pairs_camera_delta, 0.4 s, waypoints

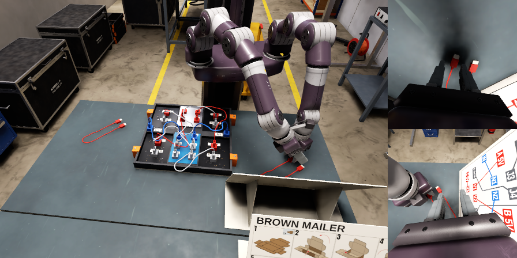R 382 96 873, 64 57 51, 8 62 -78, 37. L 420 115 1044, 0 73 69, 55 58 -61, 37. Base. Camera 837, 0 -72 -69

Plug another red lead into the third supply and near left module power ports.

R: position x=+1 y=+1 z=+0 | L: position x=+8 y=+6 z=+6 rotation rx=-0.2 ry=+3.6 rz=+3.6 grip=-3 | base forward=+0 left=+0 turn_left=+0.0
